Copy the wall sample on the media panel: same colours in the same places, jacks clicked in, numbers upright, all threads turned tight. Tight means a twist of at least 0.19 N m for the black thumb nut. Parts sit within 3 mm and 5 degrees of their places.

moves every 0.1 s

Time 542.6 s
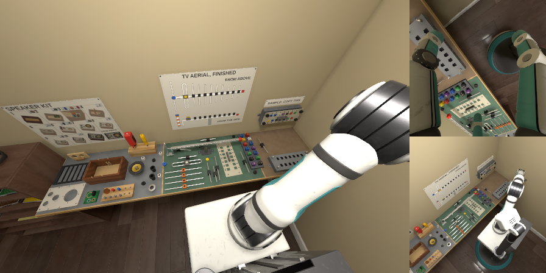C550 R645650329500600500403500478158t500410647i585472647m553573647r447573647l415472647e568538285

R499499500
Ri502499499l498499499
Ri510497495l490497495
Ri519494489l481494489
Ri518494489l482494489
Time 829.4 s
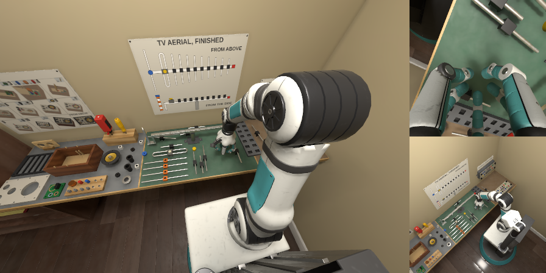C550 R525665362497600501518500598033t500476647i523492646m514520646r486520646l477492647e537533287

R440500498501474502500
R439500499501474502500
R439499499501474501500
R439499499502474501500
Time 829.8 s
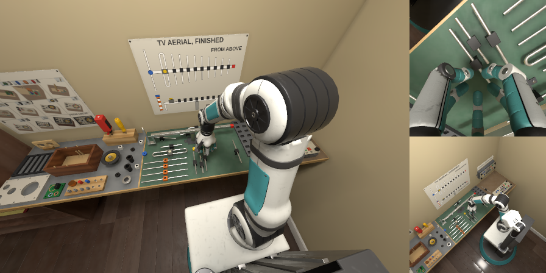C550 R498665361496600500479499598033t500476647i523492646m514520646r486520646l477492647e530534290

R440499498502474502500
R440499498501474502500
R440499499501474502500
R439500499502474501500
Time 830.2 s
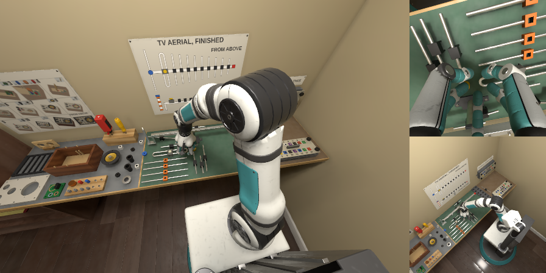C550 R472665360494600501442496582033t500476647i523492646m514520646r486520646l477492647e520537295

R440500498502474501500
R440499498502474501500
R440499498502474502500
R440499497502474502500
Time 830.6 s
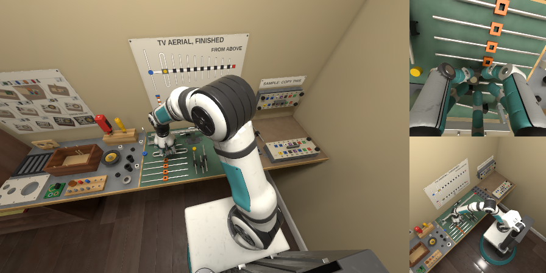C550 R448665360494600501418494557033t500476647i523492646m514520646r486520646l477492647e508543300

R441499497502474501500
R441499498502474501500
R441499498502474501500
R443501499502476501500
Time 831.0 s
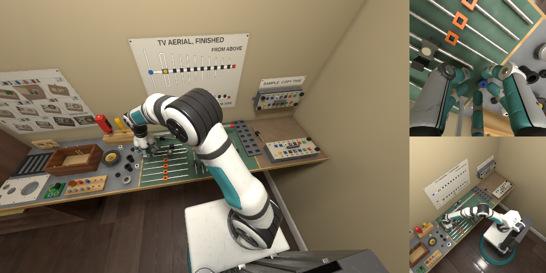C550 R419665359493600501402493516033t500476647i523492646m514520646r486520646l477492647e494553303

R449505505502481501500
R457510514501487501500
R466515522500493501500
R473519527
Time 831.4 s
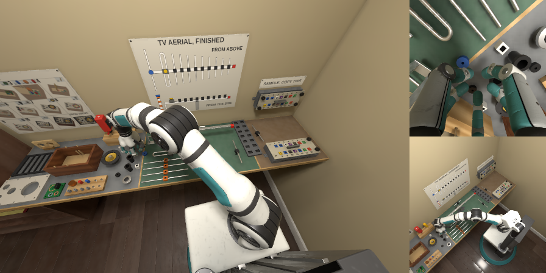C550 R399670364493600501400493494033t500476647i523492646m514520646r486520646l477492647e481568309

R477520529
R479518526
R484514520
R490508513
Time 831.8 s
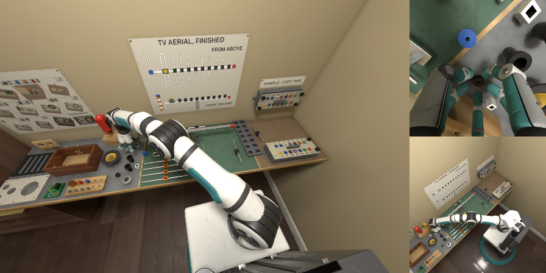C550 R390678375493600500400493494033t500476647i523492646m514520646r486520646l477492647e474587316

R496502506
hold
hold
hold
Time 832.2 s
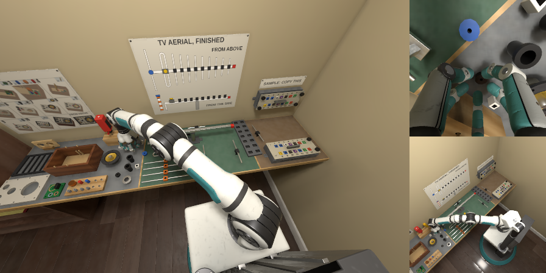C550 R388679377492600501400492494033t500476647i523492646m514520646r486520646l477492647e473591317

hold
hold
R502499499
R503499499
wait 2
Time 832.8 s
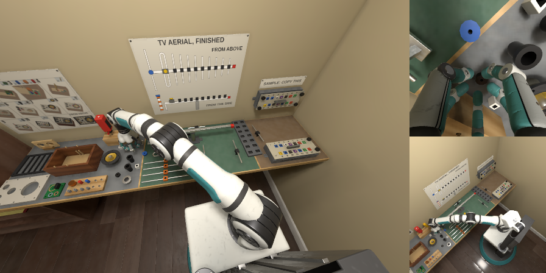C550 R388679377492600501400492494033t500476647i523492646m514520646r486520646l477492647e473590317

R497502499499505501500
R494506499498509501500
R493510498498511500500
R493512498498510500500
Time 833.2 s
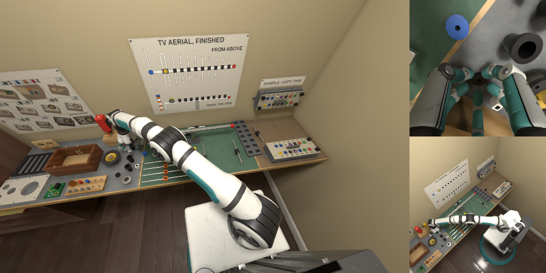C550 R386682377492600499401492507033t500476647i523492646m514520646r486520646l477492647e471595318

R496512499
R500510499t500502500i499501500m499499500r501499500l502501500
R501505499t500505500i496502500m497496500r503496500l505502500
hold
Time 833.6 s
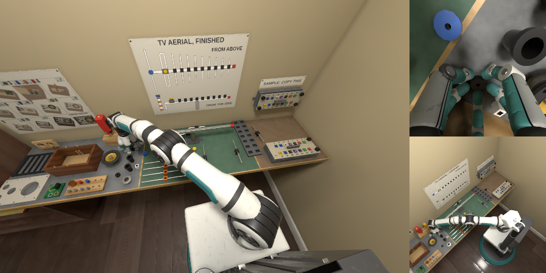C550 R385686377491600499401492510028t500478647i521493647m513518647r487518646l479493647e470600319

Rt500505500i495501500m497496500r503496500l505502500
Rt500505500i495501500m497496500r503496500l504502500
Rt500503498i496501498m497496498r502497498l505502497
Rt500510494i487504492m491488491r508489492l514505491
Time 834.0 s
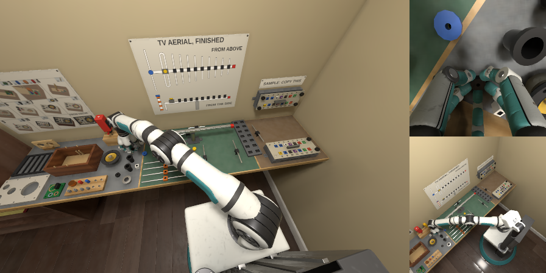C550 R384686377492600499401492510022t500481647i518494647m511516647r489515646l483495647e470600319

Rt500516490i478507485m486480484r513481485l523507484
R501498499t500518489i477508484m485479483r514480484l524508483
R502490499r513481486
R503481497t500517490m487480485l522509485
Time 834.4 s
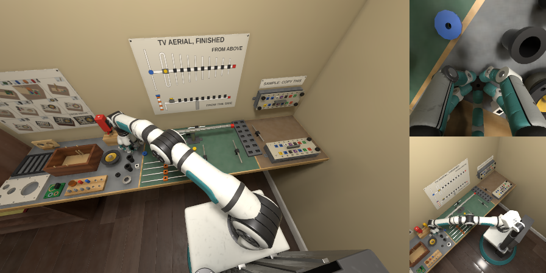C550 R385685377492600499401492510019t500482645i517495645m510515645r490514645l485494645e471599318

R509471490
R516467482
R522468475
R527473470
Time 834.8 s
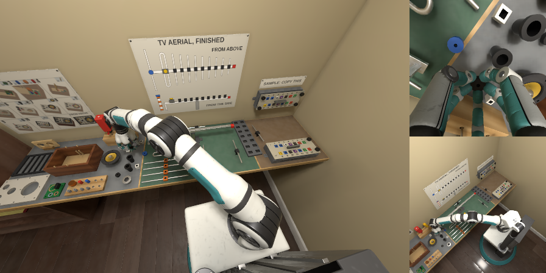C550 R392671369491600499401491510019t500482645i517495645m510515645r490514645l485494645e476580314

R533476469
R539477470
R548483481500497499500m488479484
R556492495500495499500
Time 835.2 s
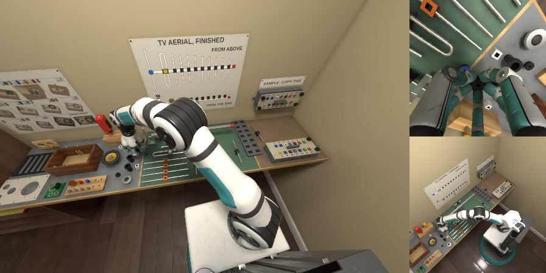C550 R410663359491600500401491507019t500482645i517495645m510515645r490514645l485494645e488558305

R561499504499494499500
R562499505499493499500
R562499505500493499500
R561499505500494499500
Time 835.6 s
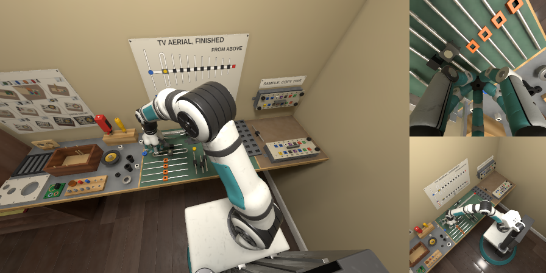C550 R436664361492600498400491497019t500482645i517495645m510515645r490514645l485494645e502547303

R561499505500494499500i477507484m489479485r512482487l521510485
R561499505500494499500
R561499505500494499500
R561499506500494499500
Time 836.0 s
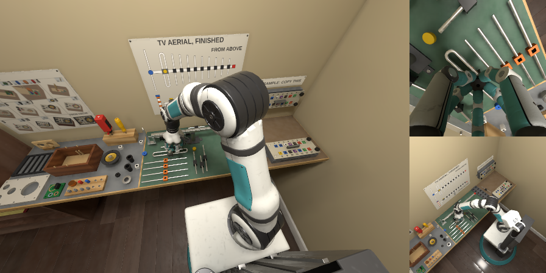C550 R462664364492600497401492488019t500482645i517494645m510514645r491514645l484495645e514541300

R561499506501493499500
R561499505501493499500
R561499505500494499500
R561499505500494499500
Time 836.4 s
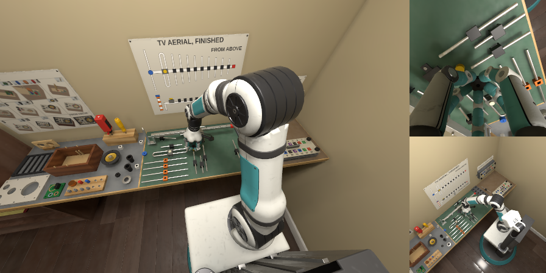C550 R488664366493600497403492479019t500482645i517494645m511514645r491514645l484495645e525537297

R561499506500494499500
R561499506500494499500
R562499506500494499500
R562499505500493499500
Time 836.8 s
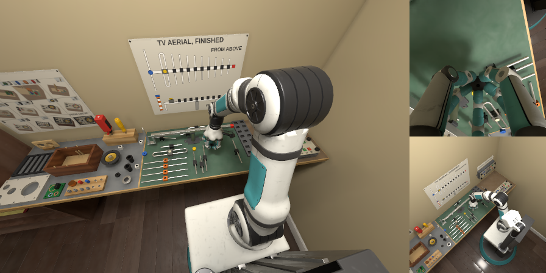C550 R514664369493600496405492469019t500482645i517494645m511514645r491514645l484495645e533535295

R561499505501493499500
R561499506501494499500i477508484m488479485r510481487l522508486
R561499506500494499500
R561500506500494499500
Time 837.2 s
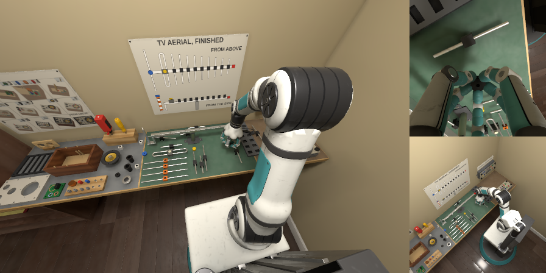C550 R540664371494600496409492460019t500482645i517494645m510514645r490514645l484494645e540535295

R561499507500494499500
R562499506500493499500
R562499506500493499500
R561500506500494499500
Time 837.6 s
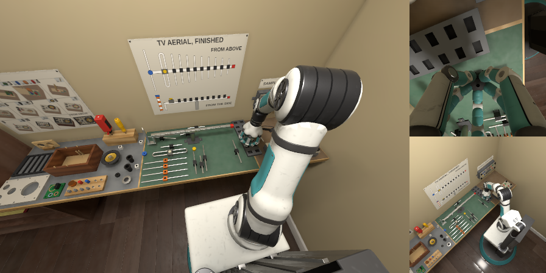C550 R567664374494600495413493451019t500482645i517494645m510514645r490513645l484494645e547537299

R561500507500494499500
R561499506500494499500m490478485l522510485
R557499505500494499500
R552499505500494499500
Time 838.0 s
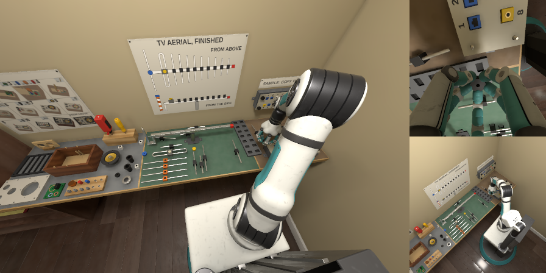C550 R592664376495600495418493444019t500482645i517494645m511514645r490514645l484494645e557541305

R540499504501496499500
R527499502501498499500
R514499500500499499500
hold
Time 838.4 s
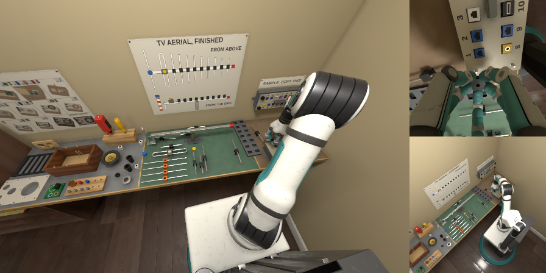C550 R603664377495600495420493441019t500482646i517494645m511514645r490514645l484495645e562544307

hold
hold
hold
hold
R498500499
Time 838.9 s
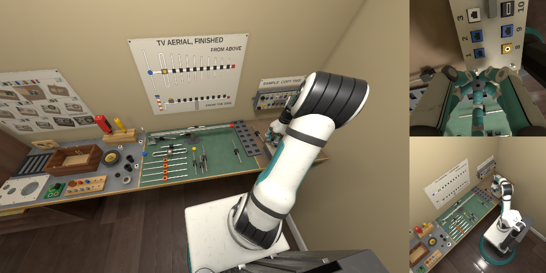C550 R602664377496600495420493441019t500482646i517494645m511514645r490514645l484495645e562544307

hold
R499499499
hold
hold
R500503499501500500500
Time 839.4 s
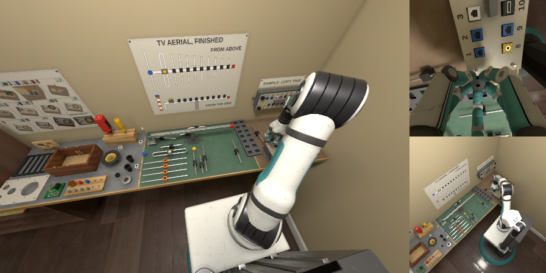C550 R602664377496600495420494441019t500482645i517494645m511514645r490514645l484495645e562544307

R499508499502499499500
R499512499
R499513499t500518489r510482488l522509485
R500511499
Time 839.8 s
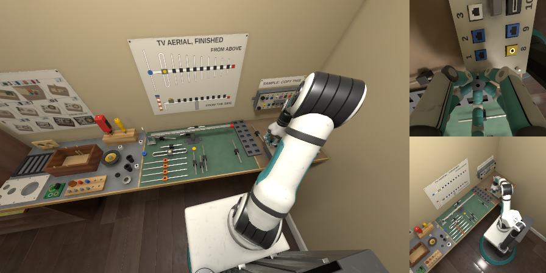C550 R602668377497600496420495440019t500482645i517494645m511514645r490514645l484495645e563545309

R500507499
R500504499
R500504499
R500504499
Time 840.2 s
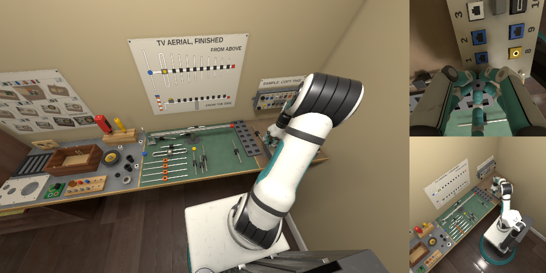C550 R602672377497600496420495440019t500482645i517494645m511514645r490514645l484495645e564546310

R500504499
hold
hold
R499500499
hold
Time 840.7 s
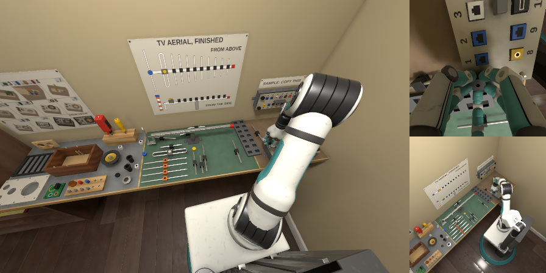C550 R602673377497600496420495440019t500482645i517494645m511514645r490514645l484495645e564546311

R499500499500504500500t500517490i478508485r510483489l521508486
R500500499500523500500t500516491i479508486m491479487r509484490l520508487
R500500499500544500500t500515492i480507487m491481488r508485491l519507488
R500500499500554500500m492481488
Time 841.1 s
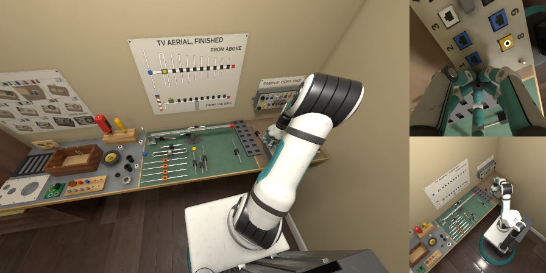C550 R602673377496600498402496479019t500482646i516494645m511514645r490514645l484495645e564546310

R500500499500555500500i481507488r507485491l518506489
R500501499500555500500m491482488
R500501499500554500500
R500501498500553500500t501514491i482508488r506485491l518505489
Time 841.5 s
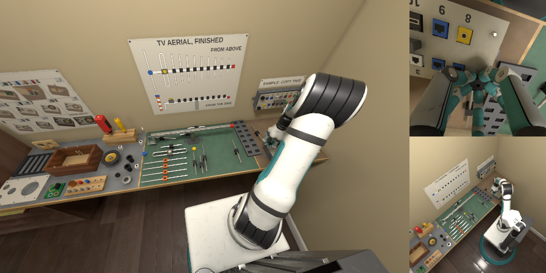C550 R602673377496600502418496557019t500482646i516494645m512514645r491514645l484495645e564546309

R500501498500552500500t501514492m491483489
R500501498500552500500
R500501498500551500500
R500501498500550500500t501514492r506485492
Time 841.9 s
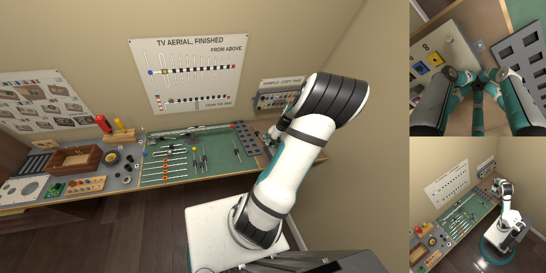C550 R602673377498600504472496596019t500482645i517494645m511514645r490514645l484495645e563545308

R500501498500550500500
R500501498500549500500
R500501498500548500500
R499501498500548500500
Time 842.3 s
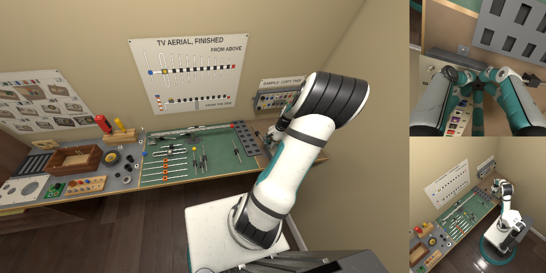C550 R602673377501600504543496590019t500482645i517494645m511514645r490514645l484495645e563544307

R499501498500548500500t501514492i482508489l517504490
R499501499500548500500
R500501499500548500500
R500501498500549500500
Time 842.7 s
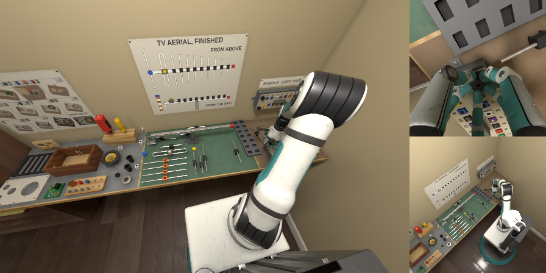C550 R602673377504600502595495531019t500482645i517494645m511514645r490514645l484494645e562544308

R499501499500550500500
R499501499500550500500
R499501499500550500500
R499501499500551500500
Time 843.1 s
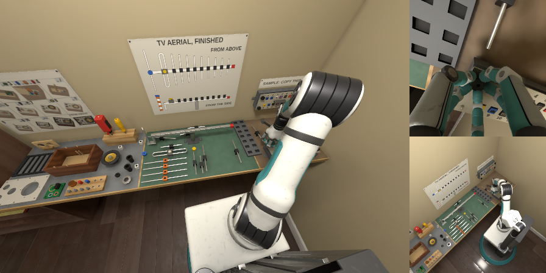C550 R602673377505600499590495457019t500482645i517494645m511514645r490514645l485494645e562545309

R499501499500552500500
R500501499500552500500t501514492i482508488r506485491l517506490
R500501499500552500500
R500501499500553500500t501511494i485506491m493486491r505488493l514505492
